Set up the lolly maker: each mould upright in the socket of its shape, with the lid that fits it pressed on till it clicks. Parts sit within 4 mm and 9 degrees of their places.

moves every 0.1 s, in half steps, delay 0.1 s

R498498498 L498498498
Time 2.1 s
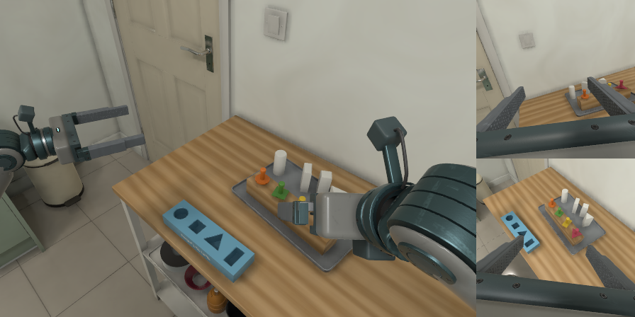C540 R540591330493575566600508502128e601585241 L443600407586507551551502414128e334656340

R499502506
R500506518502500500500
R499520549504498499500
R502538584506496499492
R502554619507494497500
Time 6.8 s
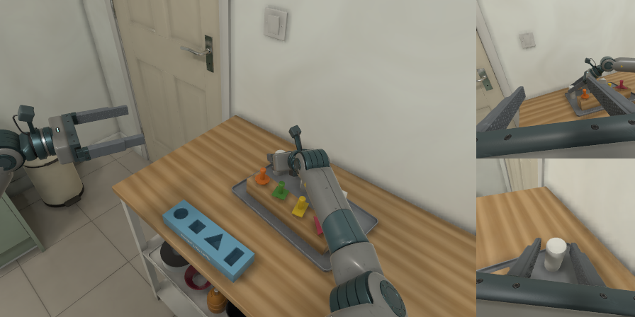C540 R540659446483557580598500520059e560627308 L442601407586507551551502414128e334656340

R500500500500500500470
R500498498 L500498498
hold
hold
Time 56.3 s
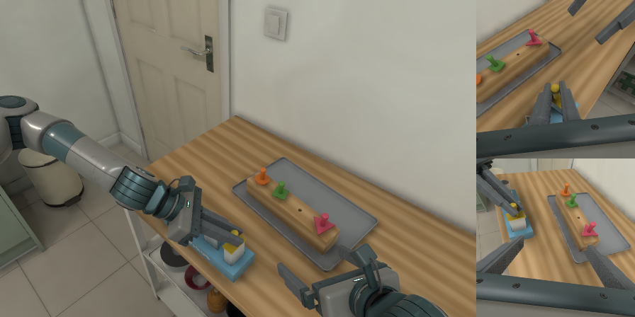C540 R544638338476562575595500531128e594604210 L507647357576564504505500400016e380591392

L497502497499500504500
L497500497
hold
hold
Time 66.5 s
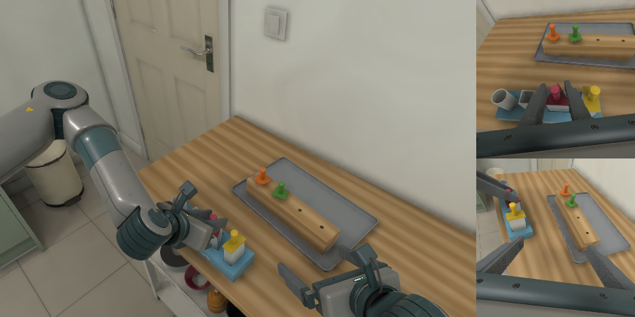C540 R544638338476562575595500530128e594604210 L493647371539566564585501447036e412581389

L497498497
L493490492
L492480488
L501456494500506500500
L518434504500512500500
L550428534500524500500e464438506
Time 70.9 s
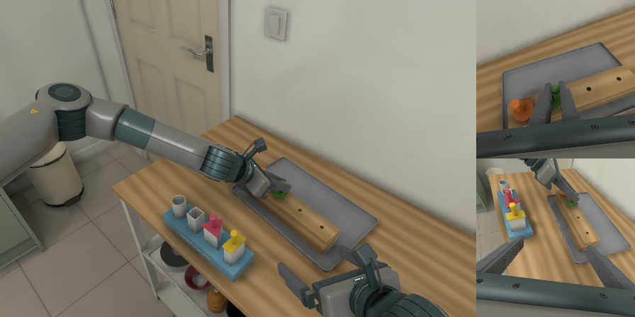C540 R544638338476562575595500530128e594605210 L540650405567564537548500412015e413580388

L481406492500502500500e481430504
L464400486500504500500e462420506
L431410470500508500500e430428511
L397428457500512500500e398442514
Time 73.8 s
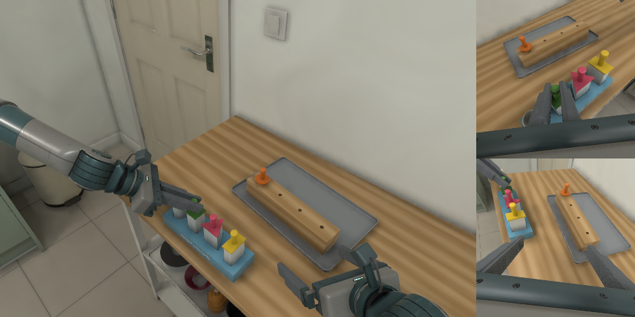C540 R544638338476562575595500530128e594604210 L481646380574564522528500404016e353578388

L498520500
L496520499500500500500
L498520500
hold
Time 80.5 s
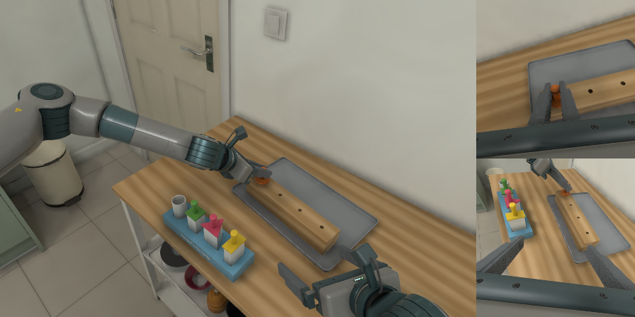C540 R544638338476562575595500530128e594604210 L527651419563564544557500417016e403581391

L481404492500502500500e477428503
L463398484500504500500e458420503
L427410468500508500500e421430505
L394428452498512500500e389442504
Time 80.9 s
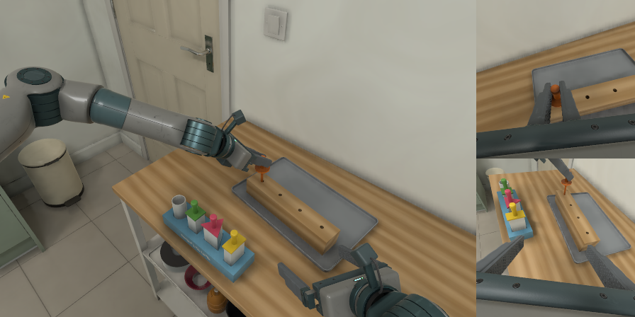C540 R544638338476562575595500531128e594604210 L524636418564564543556500417016e397570391

L368448440498514500500e365458501
L353464431498516500500e346470495
L346476427500516500500e343478486
L345482425500518500500
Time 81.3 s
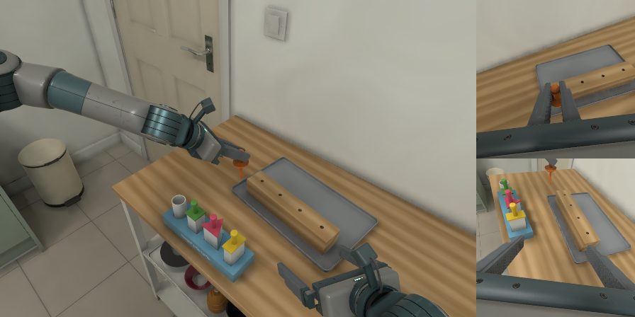C540 R544638338476562575595500531128e594604210 L504628409567563538550500413016e373564391

L343490424500518502500
L346498427498516502500e337496458
L365506435498514502500e356502456
L391512447498512500500e386506459
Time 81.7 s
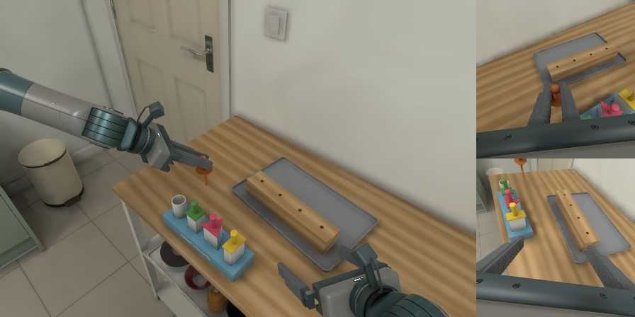C540 R544638338476562575595500531128e594604210 L480627398570563533542500409016e348564385

L426512463
L458510478
L480506489
L491504494500502502500
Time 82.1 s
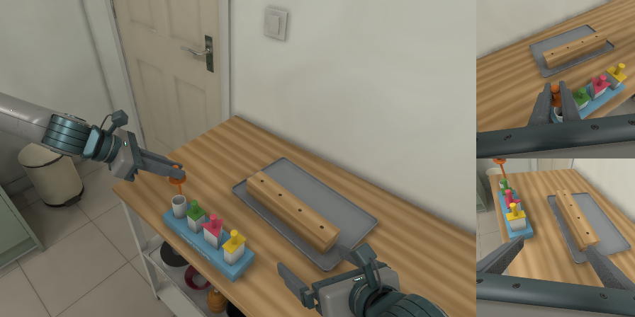C540 R544638338476562575595500531128e594604210 L469628392572563529538500407016e338565382

hold
hold
hold
L498498500
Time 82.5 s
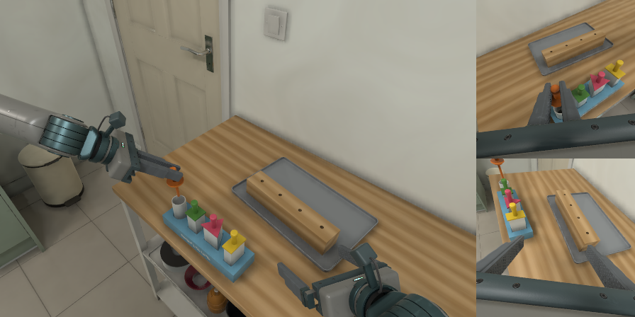C540 R544638338476562575595500531128e594604210 L468629392571564529537500407016e338564381

L498500500
L498514498
L500532498500500498500
L500554498
L500570500e508556508
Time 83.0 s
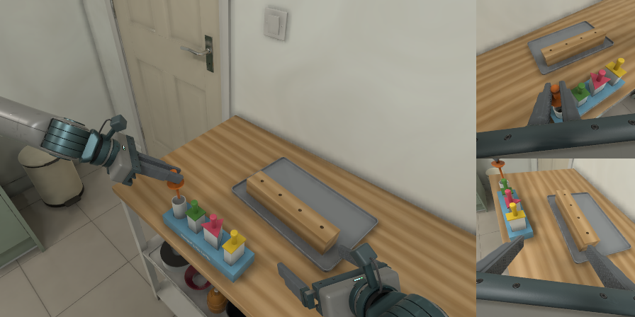C540 R544638338476562575595500530128e594604210 L468633392572564529537500407016e338568382

L498572498
L498564498
L498550498
L498536498
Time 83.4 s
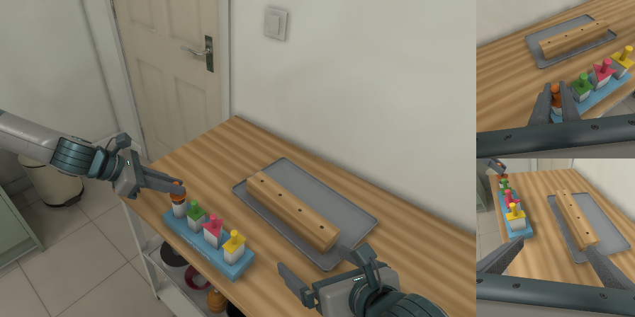C540 R544638338476562575595500530128e594604210 L469644392572563529537500407016e339576383

L498528498
L498522498
L498518500
L498520500
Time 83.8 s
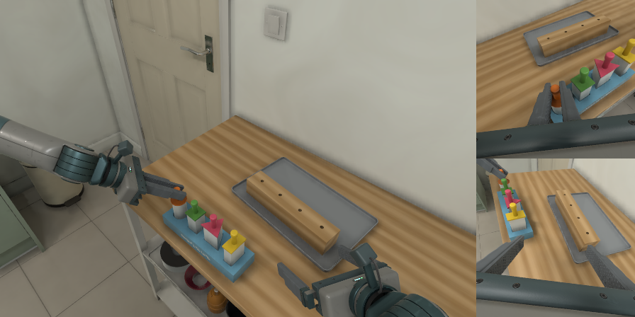C540 R544638338476562575595500531128e594604210 L469647392572563529537500407016e339580383

L498520500
L496518499
L496510499
L496504499
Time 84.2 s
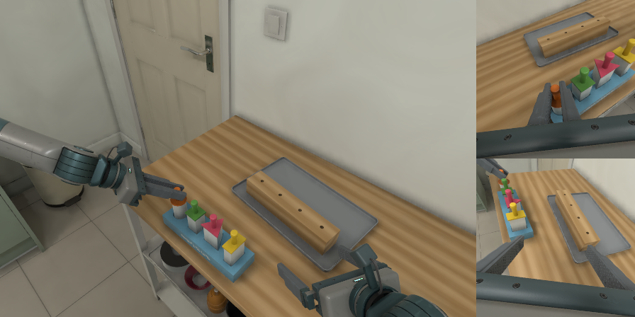C540 R544638338476562575595500531128e594605210 L469647392573562529537500407016e339581383

L496502499e509484504
Le507486504
hold
hold
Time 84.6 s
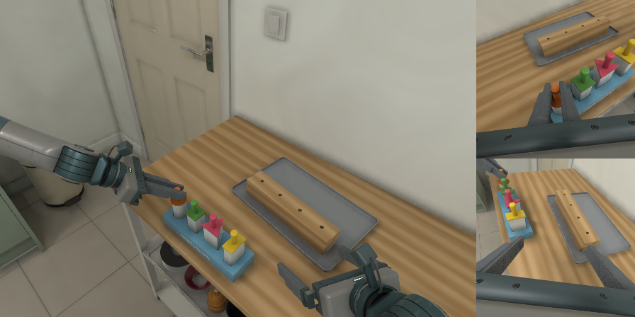C540 R544638338476562575595500530128e594605210 L469647392572563529537500407016e339579383

hold
hold
L498498500500500500500
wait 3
L498498498500500500520
hold
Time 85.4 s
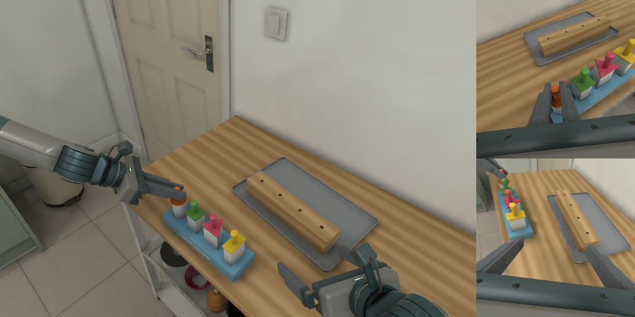C540 R544638338476562575595500530128e594605210 L469646392572563529537500407031e339579383

hold
hold
L497496497
L491488496
L481468492500500502500
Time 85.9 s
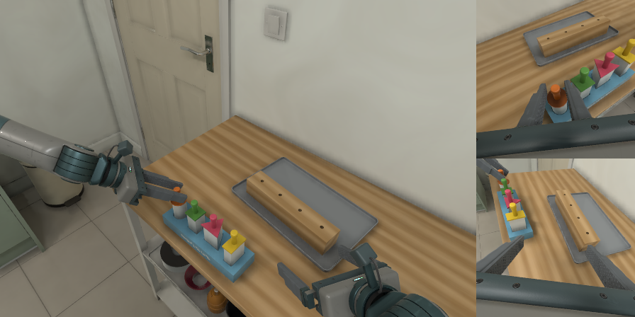C540 R544638338476562575595500531128e594604210 L468646392572563529537500407036e339579383

L468434487
L457402482500500500524e457424472
L451374479
L449368479500500500540
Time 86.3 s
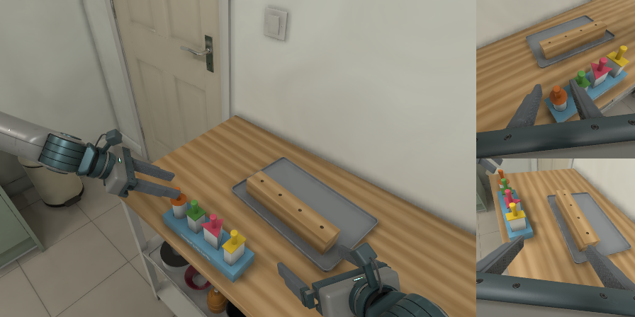C540 R544638338476562575595500531128e594605210 L463633390572563529537500407060e332569379

L455380480500500500540
L465406484e463436463
L478440489
L487466495
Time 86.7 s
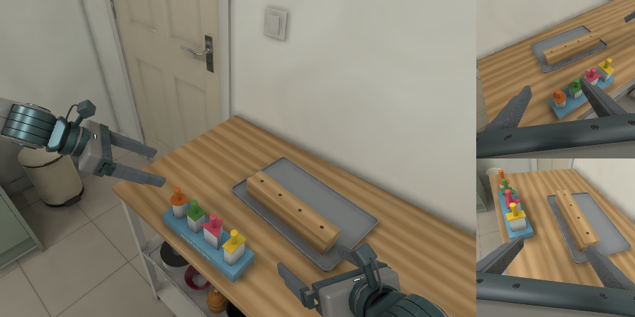C540 R544638338476562575595500531128e594605210 L457617387572563529537500407100e325558373

L495484497
hold
hold
hold
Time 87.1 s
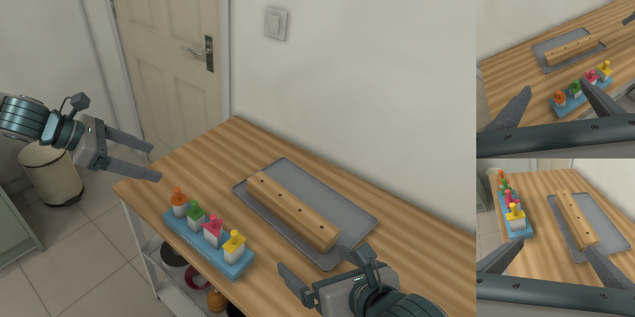C540 R544638338476562575595500531128e594605210 L456615387572563529537500407100e324557372

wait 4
L500500498
hold
hold
L498498498
hold
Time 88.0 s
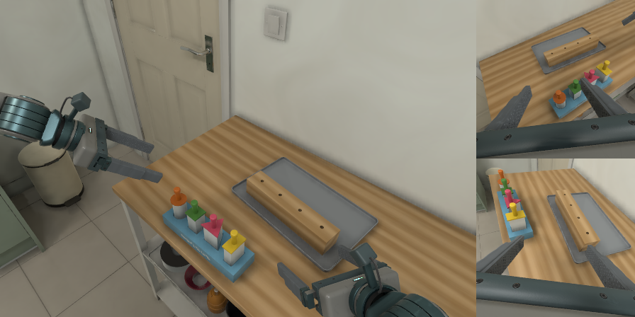C540 R544638338476562575595500530128e594605210 L456616387572563529537500407100e325557372

hold
hold
hold
hold
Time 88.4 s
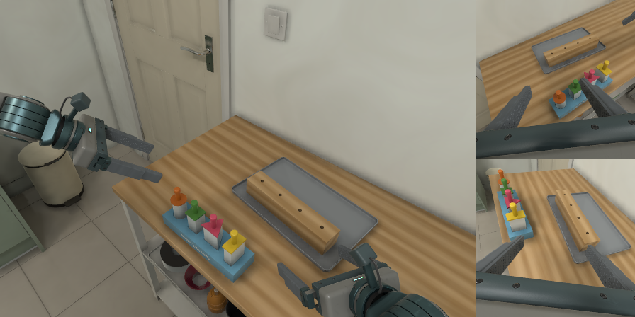C540 R544638338476562575595500530128e594605210 L456616387572563529537500407100e325557372

hold
hold
hold
hold
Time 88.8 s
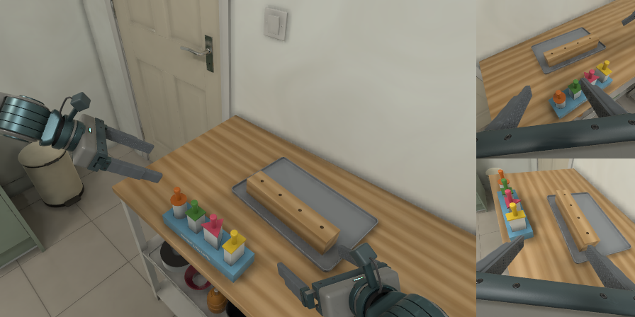C540 R544638338476562575595500530128e594605210 L456616387572563529537500407100e325557372

done
